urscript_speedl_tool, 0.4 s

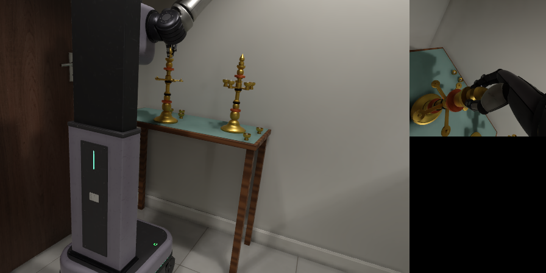R -188 -28 1499, 0 100 0, 19 0 98, 21, tips 12 19 104, 20 52 105, 5 53 105, -8 37 47. Base. Camera 1089, 2 25 97, 100 -10 0

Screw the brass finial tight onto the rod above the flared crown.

speedl(in_tool([-0.005, 0.001, 0.000, 0.00, -0.02, 1.57]), a=5)
rq_move(236)
set_thumb([0.000, 0.000, 0.000])
set_index([0.000, 0.000, 0.000])
set_middle([0.000, 0.000, 0.000])
set_ring([0.000, 0.000, 0.000])
set_base([0.000, 0.000, 0.000])
